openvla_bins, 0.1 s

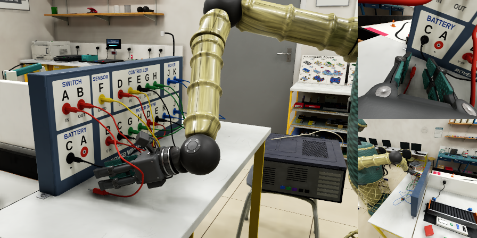R -165 131 788, -91 24 35, 29 -24 93, 38. Camera 1233, 1 -97 -25

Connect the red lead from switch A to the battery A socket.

126 130 128 128 131 129 49
